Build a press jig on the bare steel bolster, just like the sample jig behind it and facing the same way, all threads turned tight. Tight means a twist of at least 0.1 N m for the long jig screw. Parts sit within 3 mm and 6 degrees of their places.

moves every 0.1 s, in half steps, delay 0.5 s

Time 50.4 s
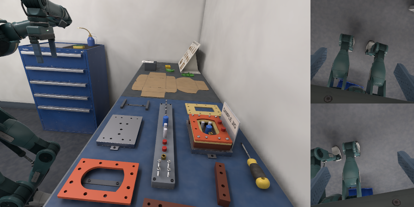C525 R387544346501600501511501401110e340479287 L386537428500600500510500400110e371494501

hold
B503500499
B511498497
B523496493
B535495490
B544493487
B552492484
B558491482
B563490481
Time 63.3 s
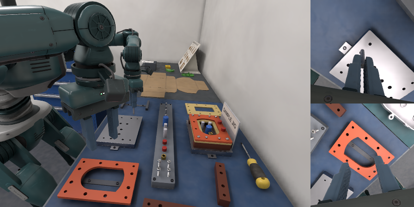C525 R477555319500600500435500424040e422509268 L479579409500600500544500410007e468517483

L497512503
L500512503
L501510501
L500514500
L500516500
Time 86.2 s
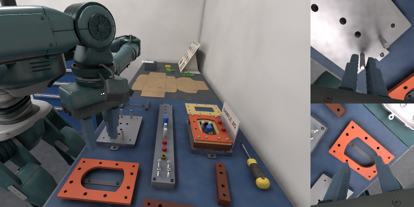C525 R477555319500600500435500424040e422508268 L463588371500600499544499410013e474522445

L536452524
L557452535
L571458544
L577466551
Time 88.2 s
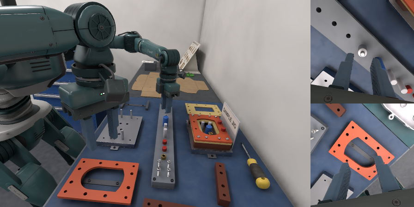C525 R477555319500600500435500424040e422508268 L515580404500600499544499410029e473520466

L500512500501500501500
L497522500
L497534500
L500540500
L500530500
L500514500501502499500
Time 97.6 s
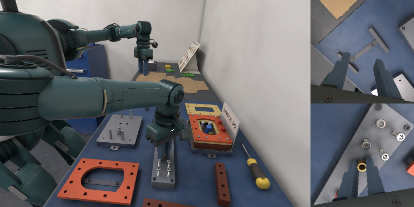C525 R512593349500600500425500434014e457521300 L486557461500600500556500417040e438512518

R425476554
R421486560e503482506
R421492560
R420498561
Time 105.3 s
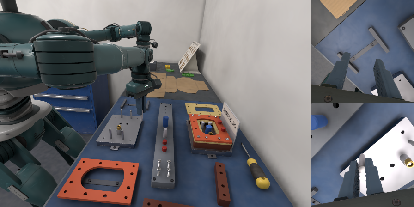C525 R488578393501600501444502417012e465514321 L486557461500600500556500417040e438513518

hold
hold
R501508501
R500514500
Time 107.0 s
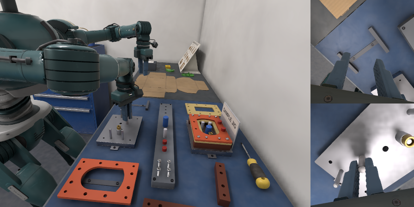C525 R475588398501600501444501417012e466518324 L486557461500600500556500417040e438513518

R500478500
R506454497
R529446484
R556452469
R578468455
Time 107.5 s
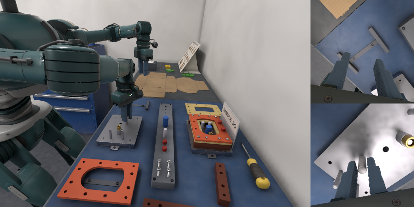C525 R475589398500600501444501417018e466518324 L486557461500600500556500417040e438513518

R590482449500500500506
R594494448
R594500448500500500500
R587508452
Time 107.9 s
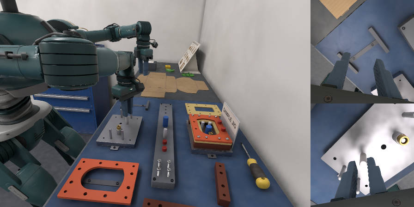C525 R478581397501600501445502417018e465515322 L486557461500600500556500417040e438513518

R574514459
R553520472
R535520481
R516514491
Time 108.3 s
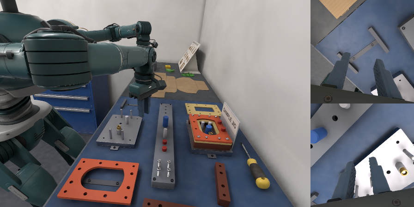C525 R496576386500600501444501417024e464514317 L486557461500600500556500417040e438513518

hold
hold
hold
hold
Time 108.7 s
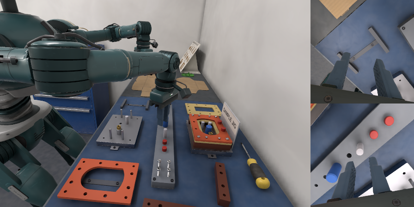C525 R512579377500600501444501417024e464516318 L486557461500600500556500417040e438513518

R499510501
R499520501
R499528501
R501526501
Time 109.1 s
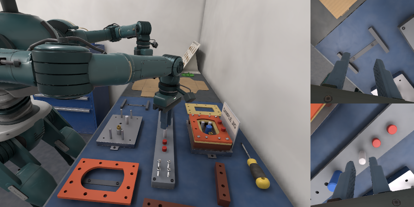C525 R514581376500600501444501417024e465517319 L486557461500600500556500417040e438513518

R501520501
R500510500
R500504500
hold
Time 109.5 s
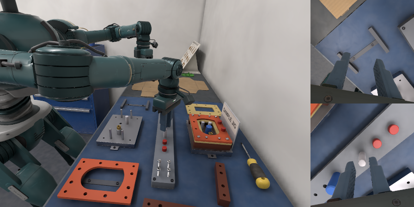C525 R514584376500600501444501417024e465518319 L486557461500600500556500417040e438513518

R500500500500500500476
hold
hold
hold
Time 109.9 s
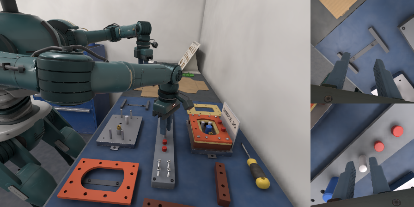C525 R514587376500600501444501417024e465521319 L486557461500600500556500417040e438513518

hold
hold
R500476500
R494452503
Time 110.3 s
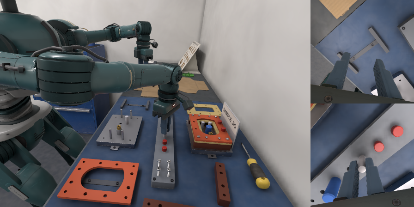C525 R514588376500600501444501417012e465521319 L486557461500600500556500417040e438513518

R468440516
R440440529
R418450538e495462488
R408462542
R402474548
R402486548
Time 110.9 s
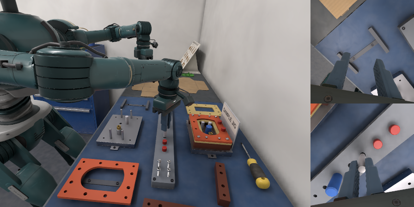C525 R514583376501600501444501417012e465518319 L486557461500600500556500417040e438513518

R402500548
R404518546
R421540538
R444558528
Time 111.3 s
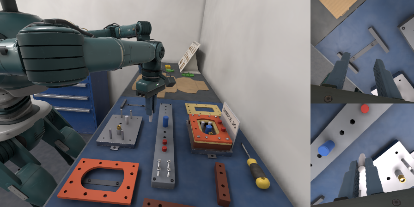C525 R497571384501600501445502417012e463511316 L486557461500600500556500417040e438512518

R468556516
R486546505
R497524500
R500508500
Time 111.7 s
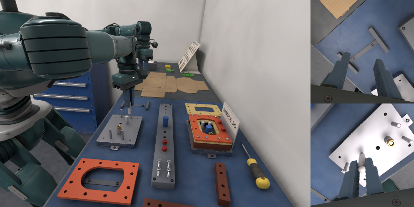C525 R476571395501600501444502417012e464509319 L486557461500600500556500417040e438512518

hold
hold
R500506500
R503512500499498501500
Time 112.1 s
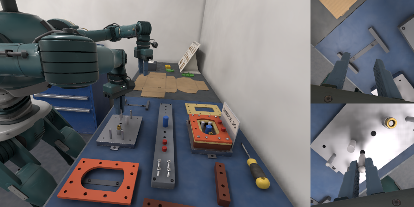C525 R468582399500600501444501417012e465515323 L486557461500600500556500417040e438512518

R503512500
R500510500
R497516500
R500522500
R500516500
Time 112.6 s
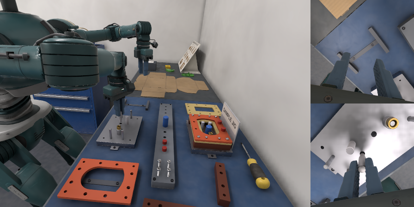C525 R468584399500600501444501417012e465516323 L486557461500600500556500417040e438512518

hold
hold
R500502500501500501510
R500502500501500501506
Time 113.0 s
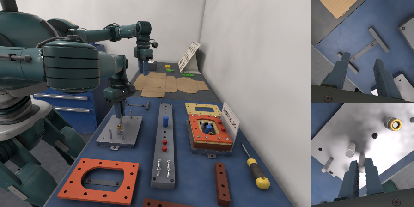C525 R468586399500600501445501416012e466517324 L486557461500600500556500417040e438512518

hold
hold
R500500500
hold
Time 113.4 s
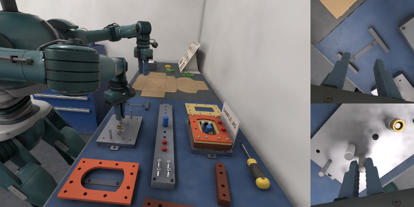C525 R468588399500600501445501416012e466518324 L486557461500600500556500417040e438512518

hold
R507478499500500500515
R520458498
R547448497e499466501
R572450495
R591458492
R601472491
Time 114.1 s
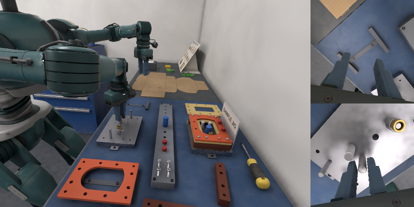C525 R468589399499600501445501416018e466519324 L486557461500600500556500417040e438512518

R605486492499500499500
R606496494
R599504492
R587512493
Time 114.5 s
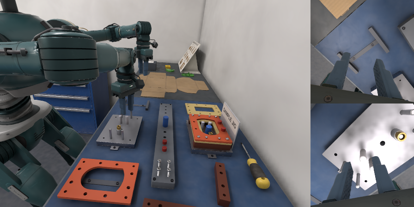C525 R478578398499600501445501416033e465513323 L486557461500600500556500417040e438513518

R564518495
R541522497
R520516498
hold
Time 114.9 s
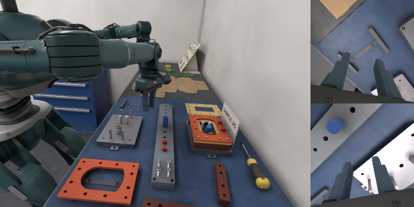C525 R500575396499600501445500416033e466513329 L486557461500600500556500417040e438513518

hold
hold
R499512501
R499522501500502497500
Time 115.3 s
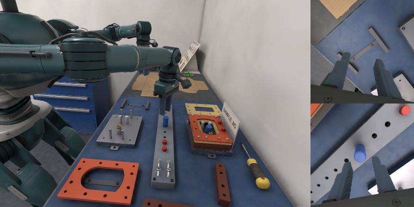C525 R514578395499600501445500416033e467516336 L486557461500600500556500417040e438513518

R499528501
R500524500
R501516501
R500510500
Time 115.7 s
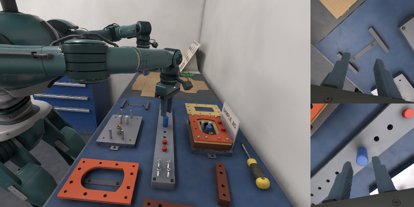C525 R515579394500600501445500416033e467517337 L486557461500600500556500417040e438513518

hold
hold
hold
R500500500500500500467
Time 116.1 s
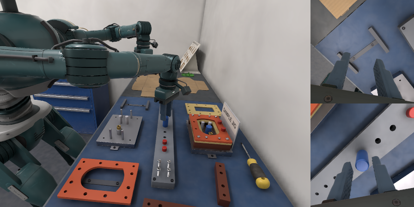C525 R515584395501600501444501417033e467519336 L486557461500600500556500417040e438513518

hold
hold
hold
hold
hold
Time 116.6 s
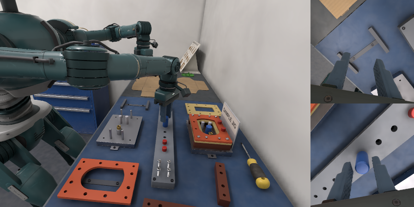C525 R515585395501600501444501417033e467520336 L486557461500600500556500417040e438513518

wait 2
R500476500
R494454500
R465452495500506500500
R432462489500514500500
R409478484500516500500
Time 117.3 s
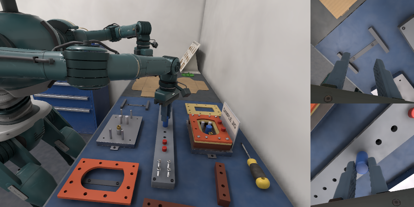C525 R515585395501600501444501417020e467520336 L486557461500600500556500417040e438513518

R396492482500516503500
R392502483500518503500
R393508482499518501500e487486454
R403516484499516501500
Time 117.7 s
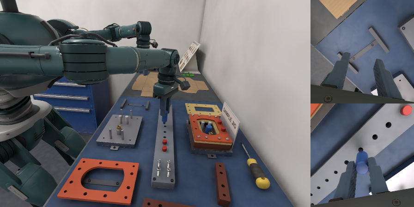C525 R512578394501600501443501418020e467516333 L486557461500600500556500417040e438513518

R417520487500514503500
R439526491500512503500
R462526494500508500500
R483516497
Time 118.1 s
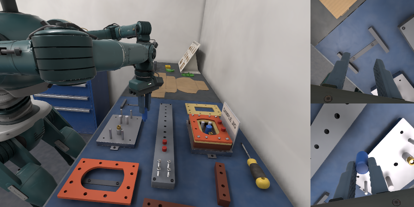C525 R491575391501600501433502426020e464512320 L486557461500600500556500417040e438513518

hold
R500500500
hold
R500500500
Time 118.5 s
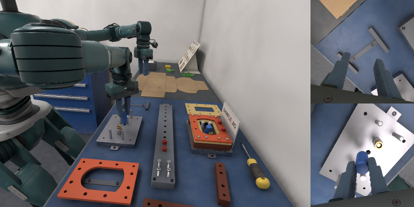C525 R473579388501600500426501433020e463512314 L486557461500600500556500417040e438512518

R500506500501500501500
R500510500
R501512499
R501510499
R500516500
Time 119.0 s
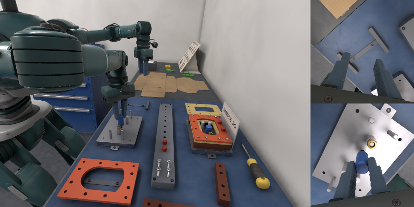C525 R471581388501600500425501434020e463513313 L486557461500600500556500417040e438512518

R500522500
R500516500
hold
hold
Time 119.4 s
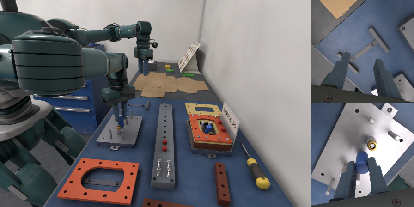C525 R471583388501600501425501434020e463514313 L486557461500600500556500417040e438512518

R500504500499500501510
R500504500500500500506
hold
hold
hold
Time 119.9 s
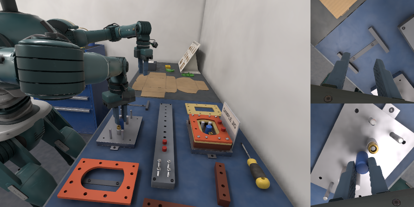C525 R471586388501600501425501434020e463516313 L486557461500600500556500417040e438512518

hold
R502478496500498500500
R506460486500496500500
R521462455500488500500
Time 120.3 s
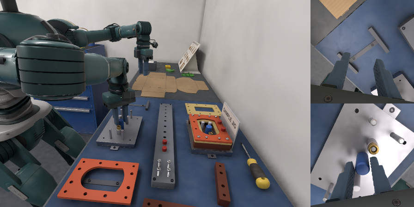C525 R471586388501600501425501434026e463516314 L486557461500600500556500417040e438512518

R537478425499480501512
R543490408499476501500
R544496404500474500500
R546498403500474500500
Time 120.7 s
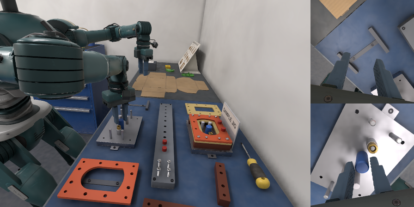C525 R471583387501600501425501433026e463515313 L486557461500600500556500417040e438512518

R547502401500474500500e459498445
R549506403499474501500
R549506403500474500500
R546508403500474500500
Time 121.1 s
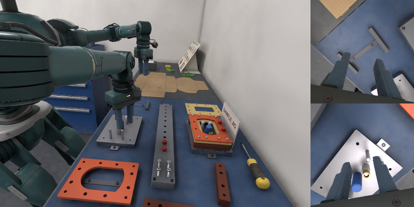C525 R479579371500600500436501423038e457512301 L486557461500600500556500417040e438512518

R546510403500474500500
R547512404500474500500
R547514404499474499500
R543520411499476499500e492506491
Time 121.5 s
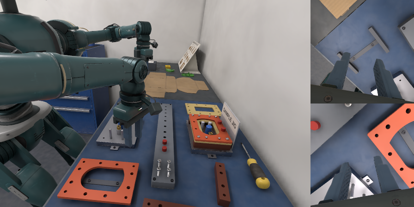C525 R490579349500600500452500412038e448513288 L486557461500600500556500417040e438513518

R538522424499478499500
R526524446497482500500
R517526465499488501500
R509516486
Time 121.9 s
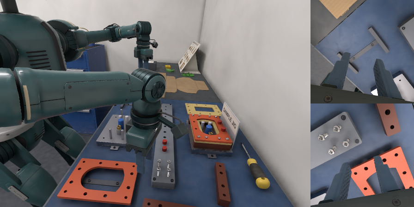C525 R500582327500600501470501405038e442515281 L486557461500600500556500417040e438513518

hold
R500500500
hold
R500502500
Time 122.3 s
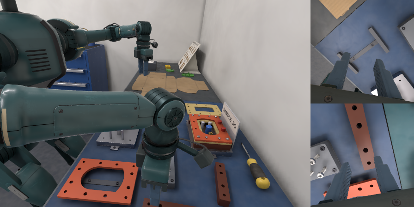C525 R507587313500600500485500401038e440517280 L486557461500600500556500417040e438512518

R500512497500500497500
R500526497500498497500
R500540497
R501546499
R500532500
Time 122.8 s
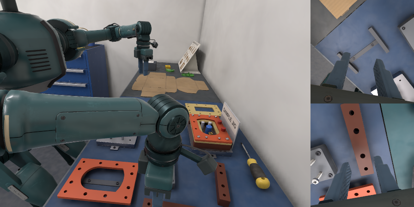C525 R508588311500600500486500401038e441518280 L486557461500600500556500417040e438512518

R500514500
R500504500
hold
hold
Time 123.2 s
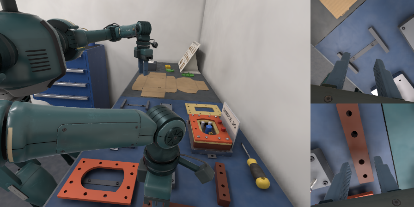C525 R508595311501600500487500401038e441521280 L486557461500600500556500417040e438512518

R500500500500500500462
hold
hold
hold
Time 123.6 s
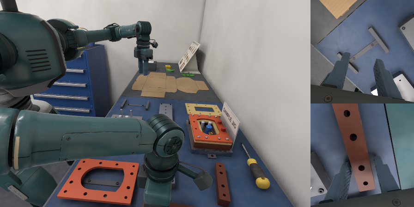C525 R508598311501600500487500401038e441522281 L486557461500600500556500417040e438512518

hold
hold
R499478501
R496456507
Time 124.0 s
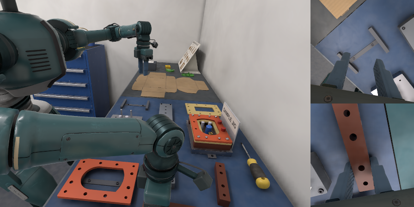C525 R508598311501600500487500401026e441522280 L486557461500600500556500417040e438512518

R481442526
R463444548500498500500
R451452565
R446462575501496501500e496476498
R442470581
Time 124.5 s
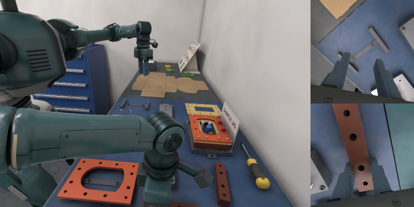C525 R508595311501600500487500401026e441522280 L486557461500600500556500417040e438512518

R440476583
R440480583500498500500
R440484583500496500500
R440486583
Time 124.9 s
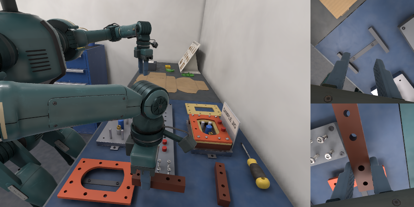C525 R499584322501600500488500401026e439517278 L486557461500600500556500417040e438512518

R440490583501498501500
R439494584501496501500
R442498581
R446502575500498500500
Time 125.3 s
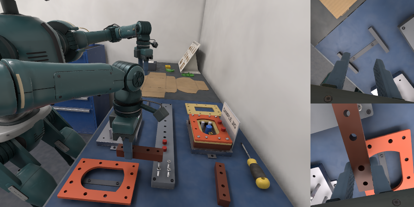C525 R486579340501600500490500401026e440514280 L486557461500600500556500417040e438513518

R454504565500498500500
R466510548
R476514530
R488510514
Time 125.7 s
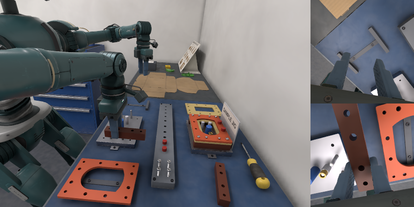C525 R473577359501600501492501400026e447512286 L486557461500600500556500417040e438513518

hold
R501498501500498500500
hold
hold
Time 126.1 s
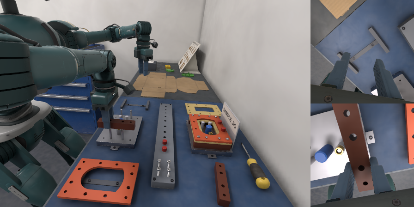C525 R464579371501600500493501400026e454512296 L486557461500600500556500417040e438513518

R500510500
R500518500
R500516500
R500512500
